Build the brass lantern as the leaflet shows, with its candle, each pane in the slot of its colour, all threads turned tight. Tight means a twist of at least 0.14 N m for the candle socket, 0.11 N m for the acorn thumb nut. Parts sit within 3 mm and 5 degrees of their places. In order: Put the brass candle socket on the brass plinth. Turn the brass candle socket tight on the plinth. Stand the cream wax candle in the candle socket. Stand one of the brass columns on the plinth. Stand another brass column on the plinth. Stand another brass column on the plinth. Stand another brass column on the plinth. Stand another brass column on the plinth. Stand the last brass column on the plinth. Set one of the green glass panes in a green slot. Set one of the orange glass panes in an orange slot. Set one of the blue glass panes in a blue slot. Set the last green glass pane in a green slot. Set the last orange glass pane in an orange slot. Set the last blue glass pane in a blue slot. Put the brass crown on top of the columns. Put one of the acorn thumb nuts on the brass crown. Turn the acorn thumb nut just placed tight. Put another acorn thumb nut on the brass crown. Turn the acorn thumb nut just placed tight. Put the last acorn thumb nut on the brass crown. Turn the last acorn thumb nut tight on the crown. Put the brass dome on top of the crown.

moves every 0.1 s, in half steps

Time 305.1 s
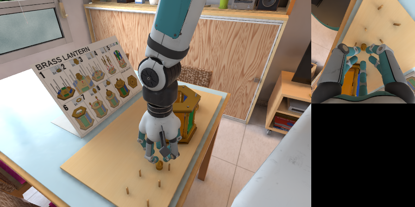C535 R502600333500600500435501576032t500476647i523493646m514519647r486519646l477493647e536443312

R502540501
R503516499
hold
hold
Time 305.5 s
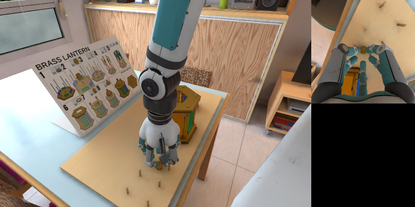C535 R502605333500600500436500577032t500476647i523493646m514519647r486519646l477493647e532447314

hold
hold
R502508501
R500518500
R500526500
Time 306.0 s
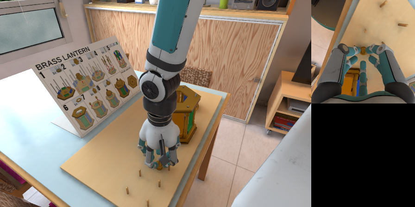C535 R502606333500600500436500577032t500476647i523493646m514519647r486519646l477493647e530448315

R500530500t500502500i499500500m499498500r501499500l502501500
R503522499t500505500i495501500m497496500r503496500l505502500
R503512499t500505500m497496500l505502500
R503504499t500505500i495501500m497495500r503496500l506502500
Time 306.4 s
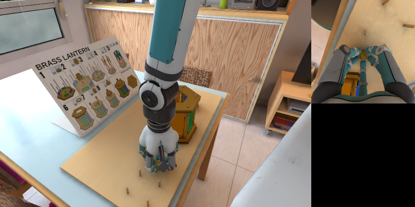C535 R501612333500600500436500577024t500480647i520493647m512517647r488517647l481494647e527452317

Rt500505500i495502500m497495500r503496500l506502500
Rt500502500i495502500m497495500r503496500l501500499
Rt500502499i498501499m498497498r501499499l504501498
Rt500506497i493502496m495493495r504494496l510503495
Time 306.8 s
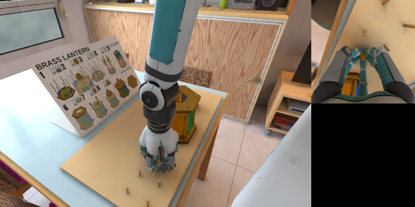C535 R501612333500600500436500577020t500482647i517494647m510514648r489515647l482495647e527452317

Rt500510494i489504493m492490492r507491493l514504492
R503496499t500509495r506491494l513504493
R503482499m493490494
R503464499i490503495
